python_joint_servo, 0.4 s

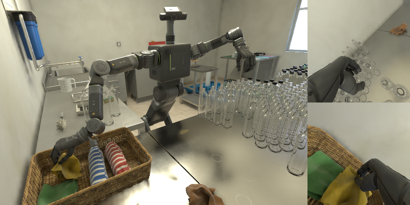R joints 77 84 -129 68 31 -60 128, 213 -841 92, -12 -44 -89, -9 -89 45, 0, tips 18 45 122, 21 60 126, 4 56 126, -12 51 122, -27 53 109. L joints 127 55 -109 119 85 -65 52, 439 180 393, 0 0 -100, -96 27 0, 31, tips 15 -24 124, 21 -70 125, 4 -70 125, -12 -71 121, -27 -72 110. Torso joints 362. Base. Camera 946 -806 604, -77 51 -38, 57 82 -4
right.servo_j([1.347, 1.474, -2.257, 1.186, 0.540, -1.044, 2.228])
right.gripper.move(0.000)
right.move_thumb(0.018, 0.045, 0.122)
right.move_index(0.021, 0.060, 0.126)
right.move_middle(0.004, 0.056, 0.126)
right.move_ring(-0.012, 0.051, 0.122)
right.move_little(-0.027, 0.053, 0.109)
left.servo_j([2.214, 0.956, -1.907, 2.080, 1.486, -1.134, 0.901])
left.gripper.move(0.031)
left.move_thumb(0.015, -0.024, 0.124)
left.move_index(0.021, -0.070, 0.125)
left.move_middle(0.004, -0.070, 0.125)
left.move_ring(-0.012, -0.071, 0.121)
left.move_little(-0.027, -0.072, 0.110)
torso.move(0.362)
base.move(0.000, 0.000, 0.000)

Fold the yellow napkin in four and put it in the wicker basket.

right.servo_j([1.145, 1.418, -2.119, 1.044, 0.596, -0.935, 2.217])
right.move_thumb(0.019, 0.067, 0.111)
right.move_index(0.020, 0.041, 0.118)
right.move_middle(0.004, 0.048, 0.121)
right.move_little(-0.027, 0.052, 0.109)
left.servo_j([2.213, 0.956, -1.908, 2.081, 1.484, -1.133, 0.901])
left.move_index(0.021, -0.069, 0.125)
torso.move(0.363)
